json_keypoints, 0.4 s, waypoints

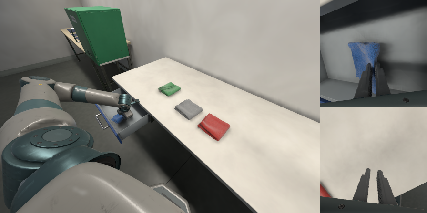R 527 -402 1002, 0 0 -100, -82 -58 0, 18. L 414 549 724, 12 42 -90, -25 -87 -44, 8. Base. Head 32 46. Camera 122 43 1366, 59 37 -72, 53 -85 0
{"right": {"points": [527.1, -402.3, 1121.6, 542.4, -391.1, 1001.6, 511.5, -413.0, 1001.6]}, "left": {"points": [399.4, 498.8, 832.4, 410.2, 536.7, 718.2, 417.2, 561.3, 730.6]}, "base": [0.0, 0.0, 0.000], "head": [0.559, 0.802]}

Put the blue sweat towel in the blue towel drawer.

{"right": {"points": [527.1, -402.5, 1121.6, 542.4, -391.2, 1001.7, 511.6, -413.0, 1001.6]}, "left": {"points": [390.3, 471.0, 811.1, 399.2, 500.6, 694.4, 405.7, 523.3, 703.4]}}
